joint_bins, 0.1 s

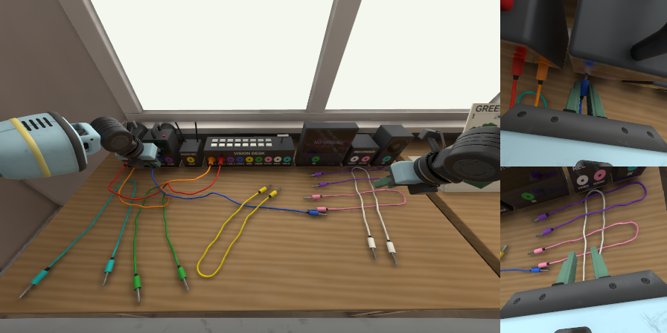R joints 121 79 -98 121 72 -69 46, 489 -384 126, 42 1 -91, 1 -100 -1, 27. L joints 122 51 -113 86 79 -53 41, 637 358 59, 40 0 -92, 0 -100 0, 13. Torso joints 415. Base. Head 0 46. Camera 190 0 503, 70 0 -72, 0 -100 0

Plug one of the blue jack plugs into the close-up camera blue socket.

128 127 128 127 128 128 128 63 126 124 130 120 132 128 123 0 128 128 128 128 128 128
